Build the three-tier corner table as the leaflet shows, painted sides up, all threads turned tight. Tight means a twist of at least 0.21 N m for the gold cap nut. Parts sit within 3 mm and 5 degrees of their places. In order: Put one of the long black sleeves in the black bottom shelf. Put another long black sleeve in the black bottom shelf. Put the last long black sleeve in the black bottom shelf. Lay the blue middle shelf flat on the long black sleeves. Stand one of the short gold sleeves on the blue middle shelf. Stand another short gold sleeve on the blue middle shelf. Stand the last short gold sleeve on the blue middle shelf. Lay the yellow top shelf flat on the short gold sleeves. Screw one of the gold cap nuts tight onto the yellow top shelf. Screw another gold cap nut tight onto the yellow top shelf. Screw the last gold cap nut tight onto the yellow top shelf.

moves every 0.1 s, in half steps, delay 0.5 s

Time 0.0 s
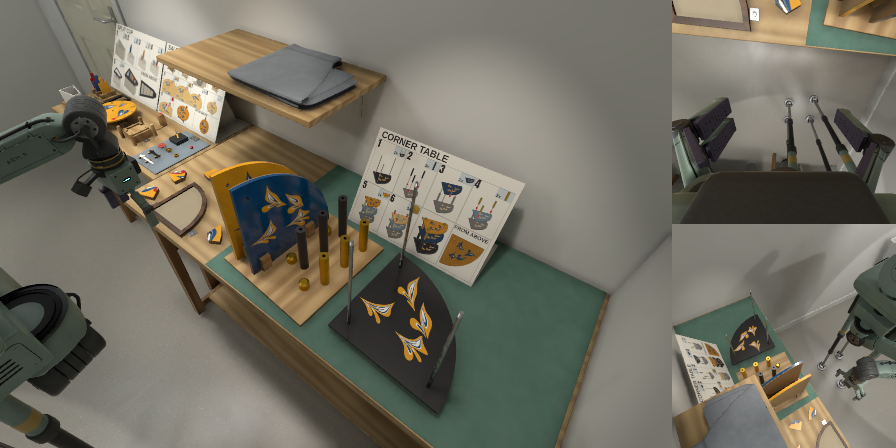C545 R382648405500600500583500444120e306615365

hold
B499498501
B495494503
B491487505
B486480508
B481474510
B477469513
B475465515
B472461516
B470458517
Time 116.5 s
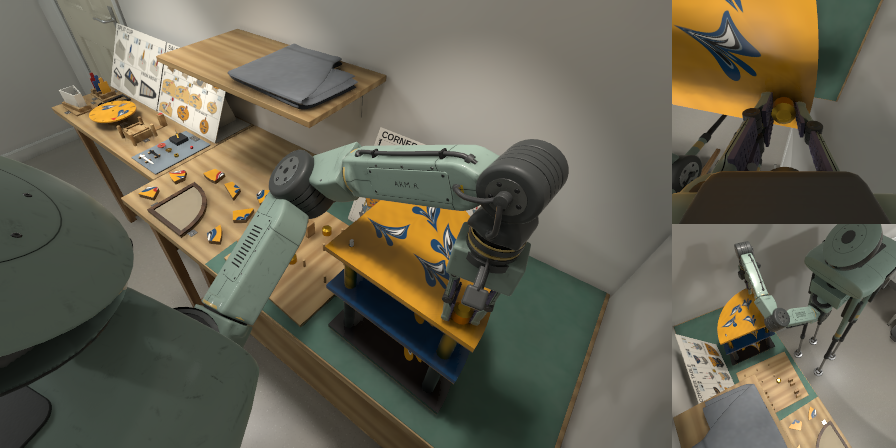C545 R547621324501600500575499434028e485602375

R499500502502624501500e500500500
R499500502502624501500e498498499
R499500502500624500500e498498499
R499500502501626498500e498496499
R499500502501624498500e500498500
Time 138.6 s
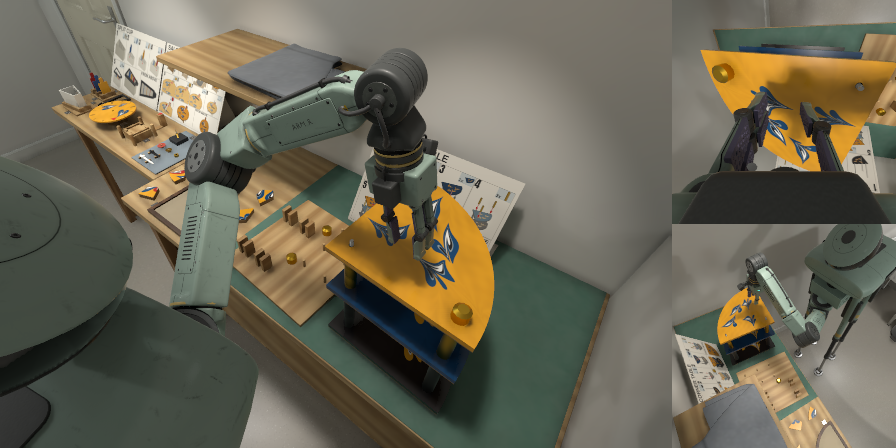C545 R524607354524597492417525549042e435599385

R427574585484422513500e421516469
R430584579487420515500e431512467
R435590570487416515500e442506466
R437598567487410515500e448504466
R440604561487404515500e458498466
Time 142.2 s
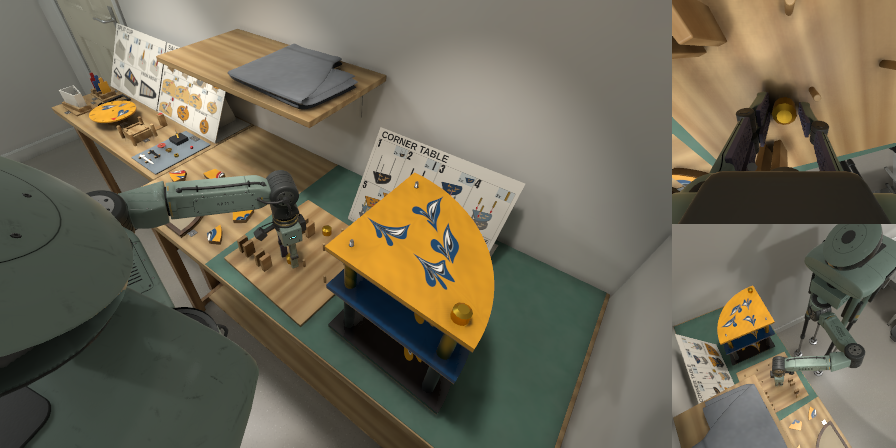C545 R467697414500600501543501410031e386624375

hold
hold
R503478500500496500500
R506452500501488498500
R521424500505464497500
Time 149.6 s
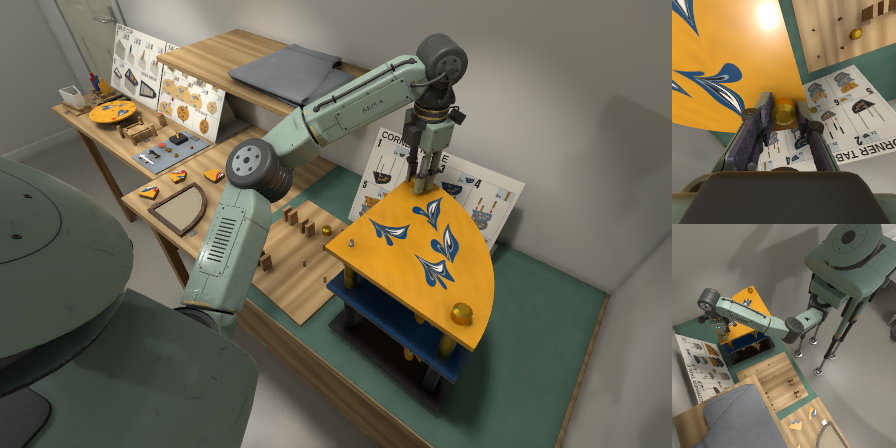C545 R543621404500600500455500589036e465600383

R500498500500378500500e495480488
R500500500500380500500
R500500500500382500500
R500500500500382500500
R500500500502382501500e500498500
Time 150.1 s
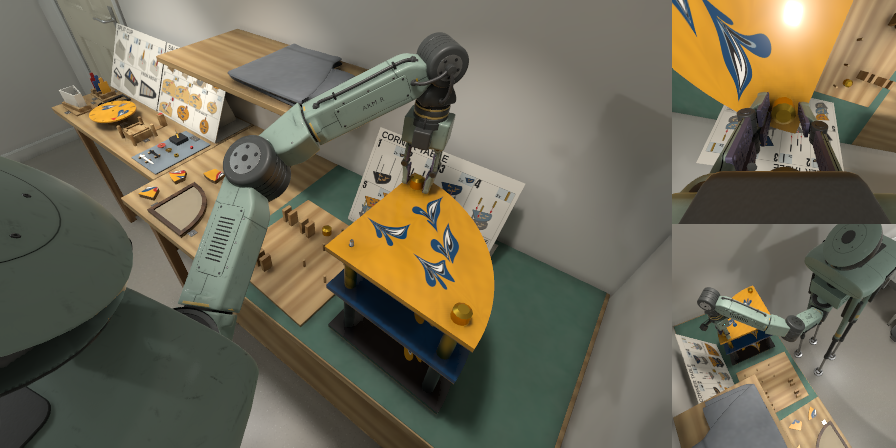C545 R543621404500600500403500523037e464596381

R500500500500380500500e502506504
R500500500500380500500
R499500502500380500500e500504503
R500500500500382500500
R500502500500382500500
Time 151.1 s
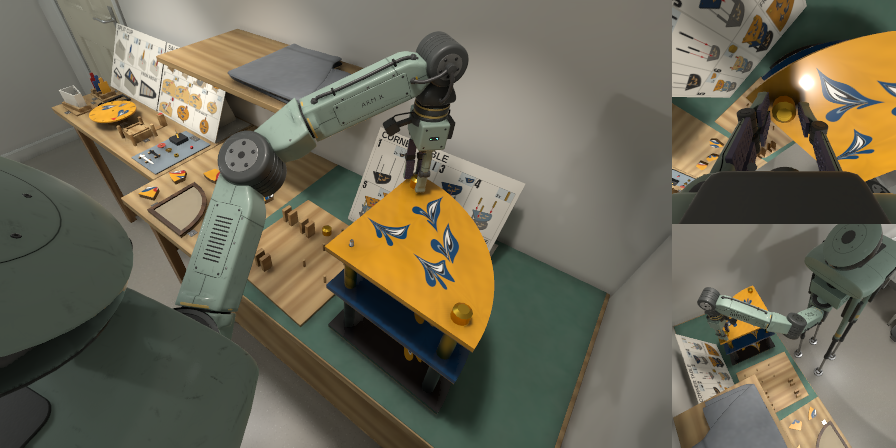C545 R543621404500600500531500405037e463594380

R500500500500380500500e500502503
R500500500500382500500
R500502500500380500500
R500500500500382500500e500502500
R500498500500382500500
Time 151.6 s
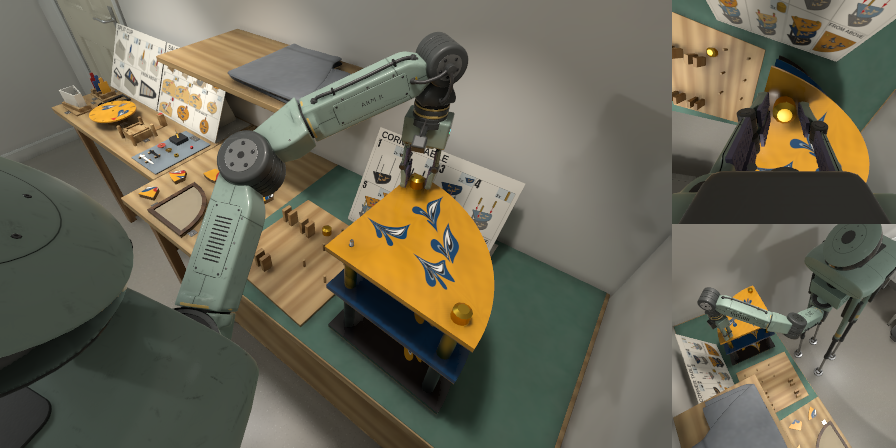C545 R543621404500600500598500483037e463594379

R500500500500384500500
R500500500500408500500
R498500499500438500463
R500500500500466500500
hold
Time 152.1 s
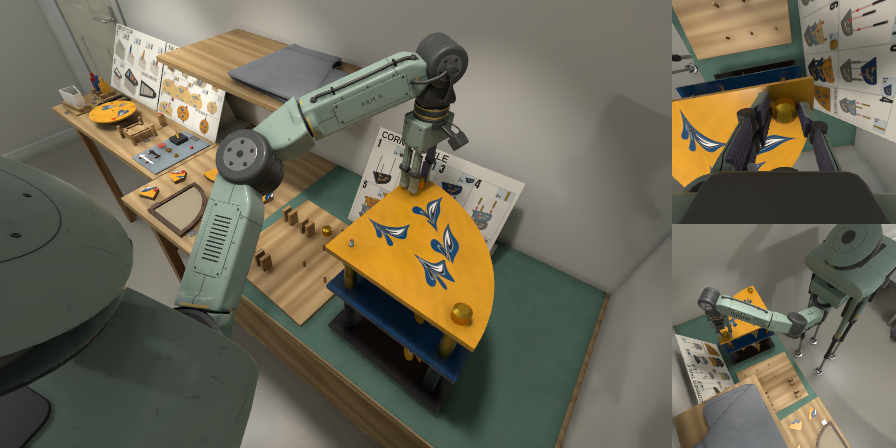C545 R543621404500600500564500577037e463594380

hold
hold
hold
hold
hold
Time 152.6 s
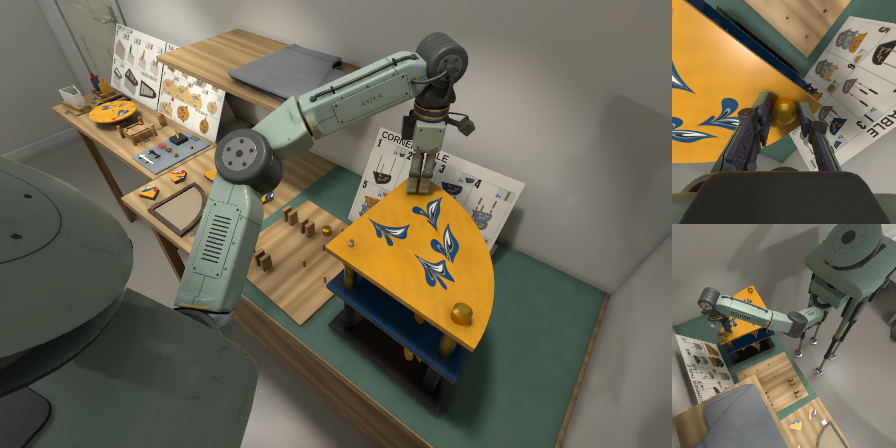C545 R543621404500600500508500600029e462593379

R500500500500550500500
R500500500500600500500
R498500499500622500500e504516511
R498500499500620500500
R498500499500624500500
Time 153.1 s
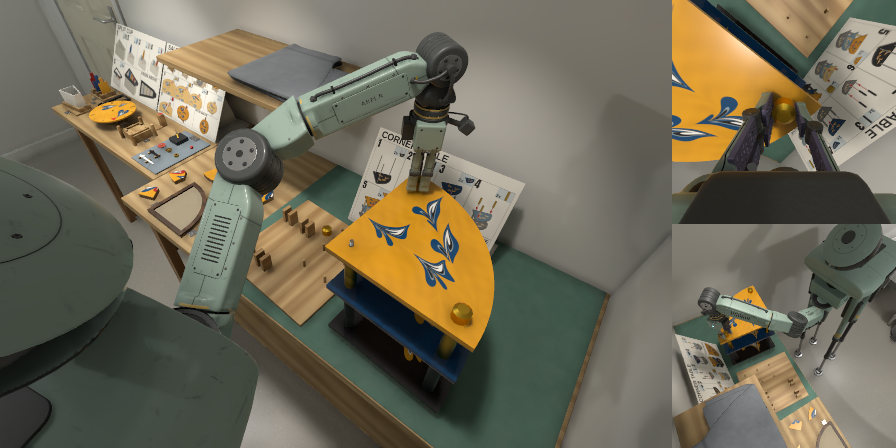C545 R543621404500600500508500600028e462593379

R498500499500626500500e505516510
R498500499500624500500
R498500499500624500500e503512505
R498500499500624500500e503506503
R498500499500626500500e500502500
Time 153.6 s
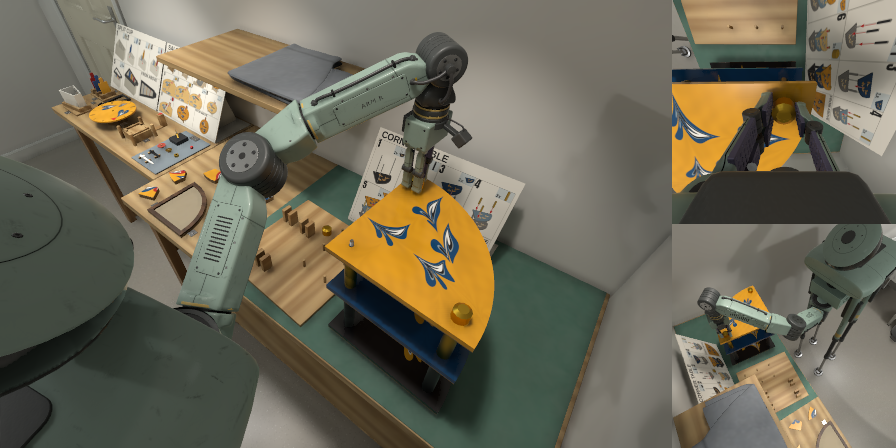C545 R543621404500600500582500557028e464598382

R498500499500624500500e499500502
R498500499500624500500e499500502
R497500500499624502500e498498499
R497500500499622502500e500498497
R497500500500622500500e497500500
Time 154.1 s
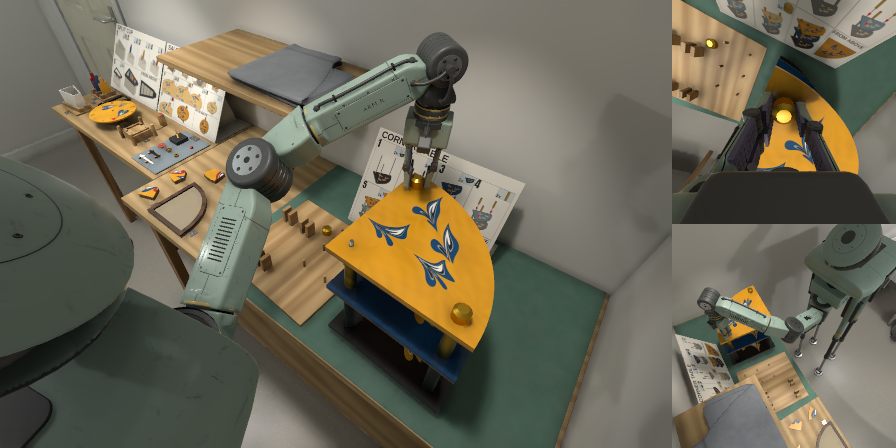C545 R543621404500600500587500451028e465600383

R497500500500622500500e499500502
R497500500499624502500e500500500
R497500500499622502500e500500500
R497500500500622500500e500500500
R497500500499622502500e501500498
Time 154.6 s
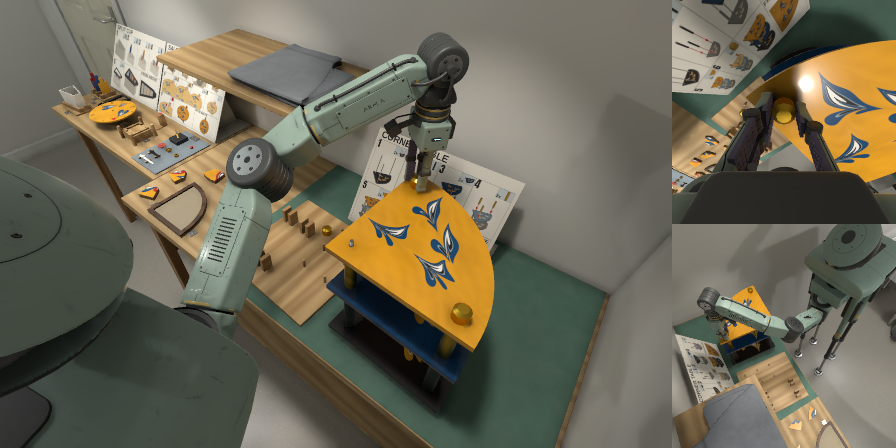C545 R543621404500600500496500400028e465600383

R499500502499624502500e501500498
R499500502500622500500e500498500
R499500502500624500500e500500500
R499500502500624500500e500500500
R499500502500624500500e500500500
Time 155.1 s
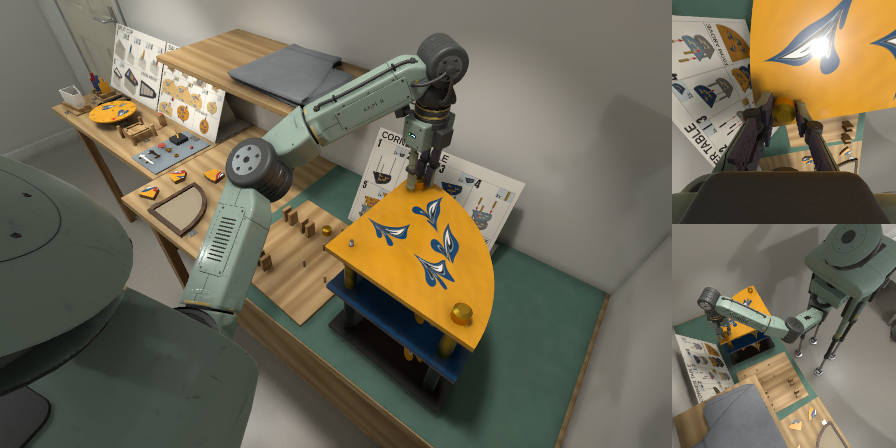C545 R543621404500600500408500460028e465600383

R500500500500616500510e500500500
R500500500500570500509
R500500500500510500500
R500500500500448500500e498492496
R500500500500404500500
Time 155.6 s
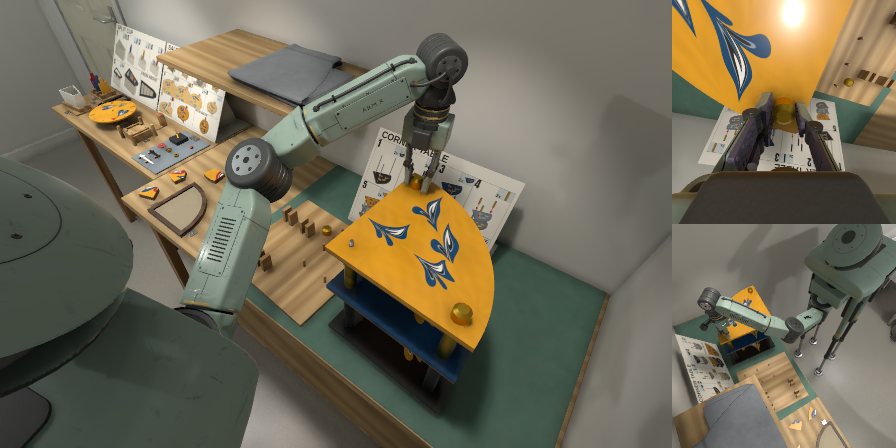C545 R543621404500600500422500563028e465600383

R500500500500384500500e495482490
R500500500500382500500
R500500500500380500500e495480490
R500500500500380500500
R500500500500382500500e496480489
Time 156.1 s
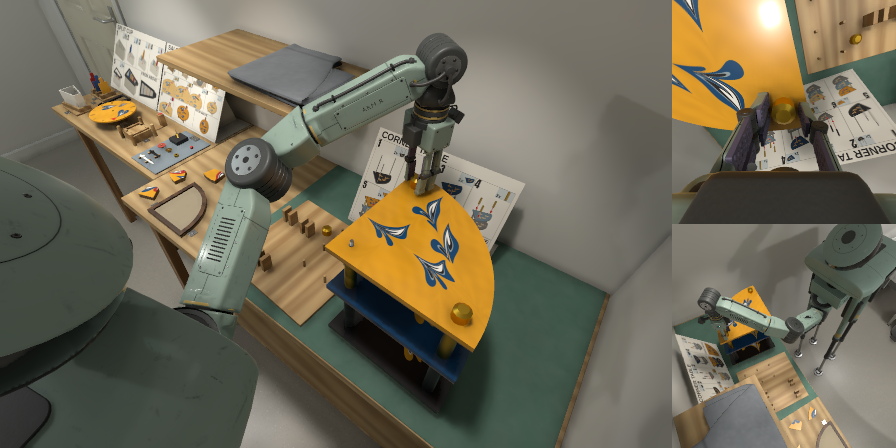C545 R543621404500600500434500575037e464599382

R500500500500382500500e500494497
R500498500500380500500
R500500500500380500500
R500500500500380500500e500500500
R500500500500380500500
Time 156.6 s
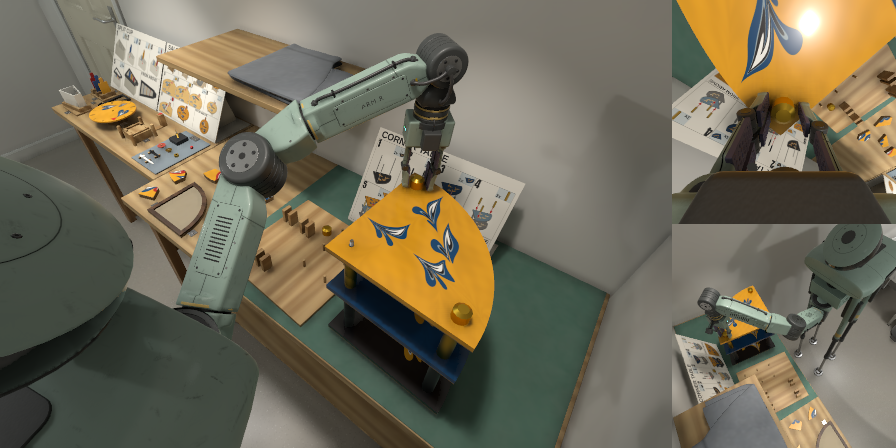C545 R543621404500600500402500479037e463595380

R500500500500382500500e502502501
R500500500500380500500
R500500500500380500500e499502502
R499500502500380500500
R500500500500382500500
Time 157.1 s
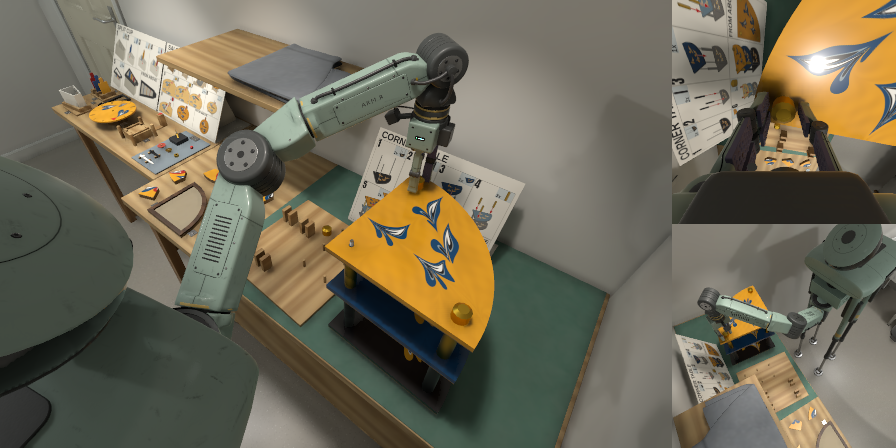C545 R543621404500600500470500404037e463594380

R500500500500380500500e500504503
R500500500500380500500
R500502500500380500500
R500500500500380500500e502502501
R498498499500380500500
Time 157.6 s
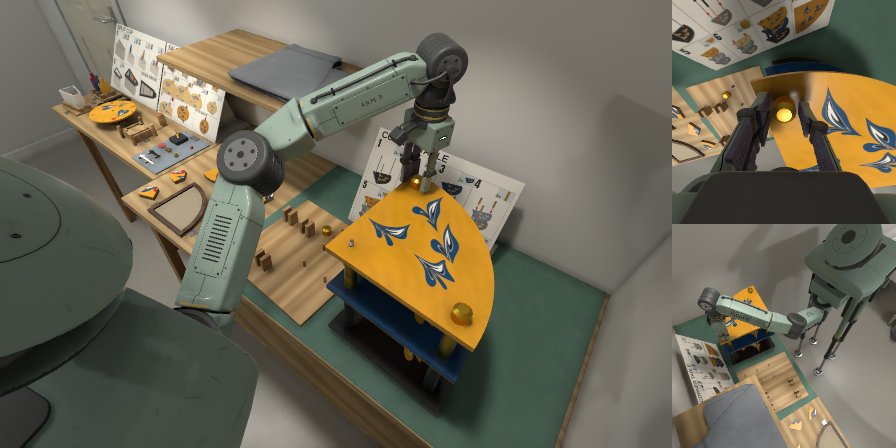C545 R543621404500600500569500428037e462594380

R500500500500382500500e502504501
R500500500500382500500
R501500498500382500500
R500500500500386500500
R500500500500406500500
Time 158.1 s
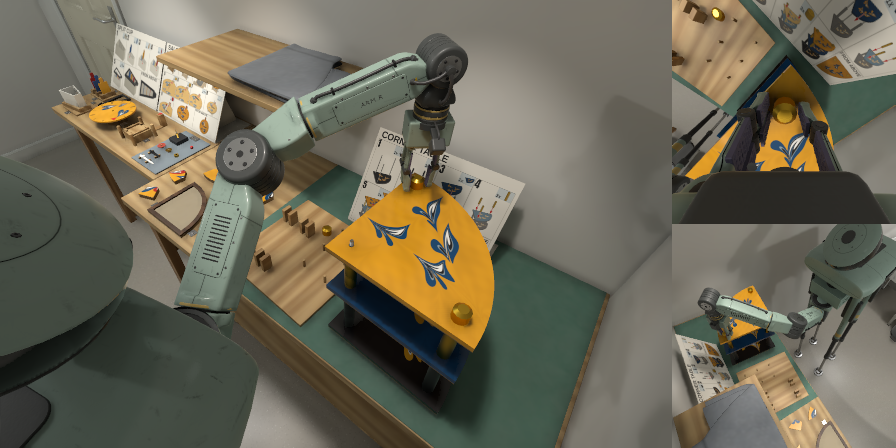C545 R543621404500600500597500526037e463594380

R499500502500436500463
R500500500500468500500
R500500500500488500500
hold
hold
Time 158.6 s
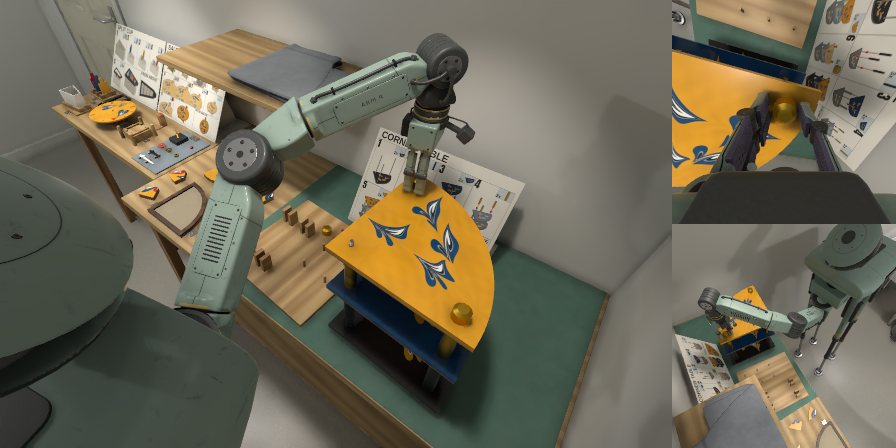C545 R543621404500600500528500596037e462593379

hold
hold
hold
R500500500500550500500
R500500500500600500500
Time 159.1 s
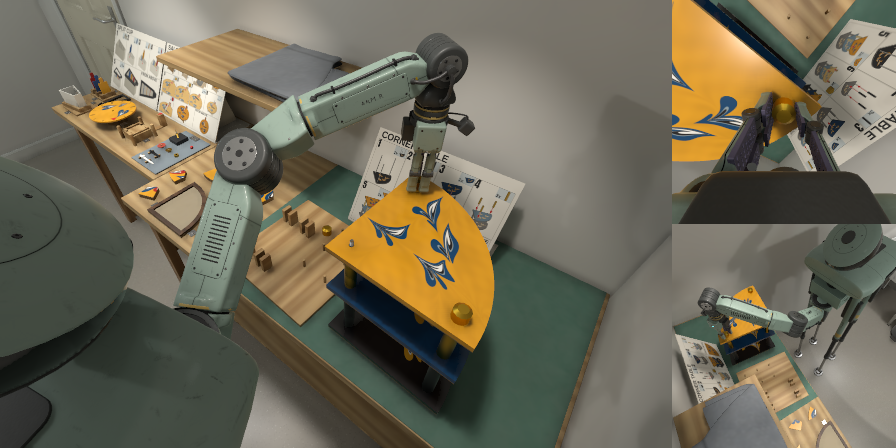C545 R543621404500600500507500600028e462592379

R498500499500622500500e504520514
R498500499500622500500
R498500499499624502500e505518510
R498500499499624502500
R498500499499624502500e508516507
